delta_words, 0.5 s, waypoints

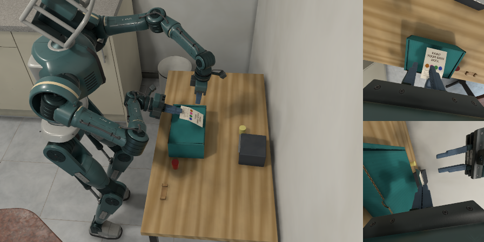R -40 1175 1134, 96 27 -8, 27 -96 -3, 0. L 43 1130 1168, -13 99 2, -9 1 -100, 30. Base. Camera 1346, -2 74 68, 100 3 0

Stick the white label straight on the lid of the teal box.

R left 1 away 1 tipaway 0 open 1 L right 12 up 5 near 45 tipleft 3 B500500500
